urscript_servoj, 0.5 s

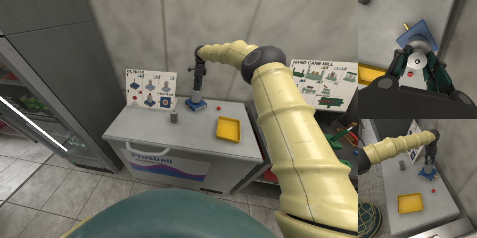R joints 111 -7 37 42 -33 -77 -55, 975 83 188, -1 -1 -100, 100 -8 -1, 40. Torso joints 664. Camera 131 20 655, 69 17 -70, 24 -97 0
servoj([1.9397, -0.1187, 0.6532, 0.7335, -0.5827, -1.3365, -0.9555])
rq_move(165)
set_torso([0.664])

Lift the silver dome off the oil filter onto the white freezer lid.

servoj([2.0102, -0.1375, 0.6647, 0.6376, -0.5425, -1.4779, -0.9916])
rq_move(188)
